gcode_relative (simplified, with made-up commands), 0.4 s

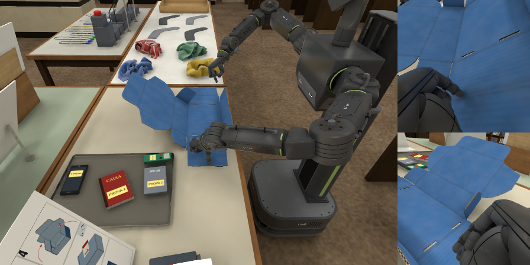R 478 -192 94, -9 50 -86, 95 32 8, 0, tips 18 37 67, 15 40 104, 5 37 62, -8 33 56, -19 33 50. L 564 237 13, 1 -1 -100, -52 86 -2, 54, tips 12 7 104, 12 -82 105, 5 -37 58, -8 -34 51, -18 -33 46. Base. Camera 596 844 642, -2 -76 -65, -100 2 1

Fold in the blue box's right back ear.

T1 G91 G1 X-53.6 Y2.3 Z-43.1 A-2.1 B6.1 C0.7 S0.0
T2 G91 G1 X-0.4 Y0.0 Z0.3 A0.0 B0.0 C0.0 S39.0
T2 M100 (thumb) 0.1 4.7 -0.3
T2 M100 (index) 0.2 -5.1 -0.2
T2 M100 (middle) 0.0 0.0 -3.0
T2 M100 (ring) 0.0 0.2 -0.9
T2 M100 (little) 0.0 -0.6 -0.9
